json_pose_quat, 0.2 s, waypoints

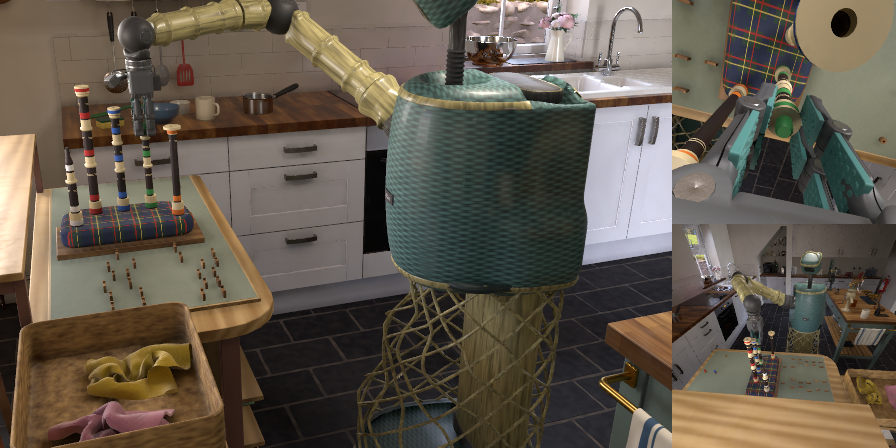R 775 -279 294, 0 -1 -100, 11 -99 1, 25. Base. Camera 724 1599 741, -22 -91 -36, -97 23 1
{"arm": {"position": [0.775, -0.279, 0.294], "rotation": [0.004, 0.999, 0.053, 0.000], "gripper": 0.025}, "base": [0.000, 0.000, 0.000]}

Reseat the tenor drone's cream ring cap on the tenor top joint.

{"arm": {"position": [0.775, -0.278, 0.303], "rotation": [0.003, 0.999, 0.052, 0.002], "gripper": 0.000}}
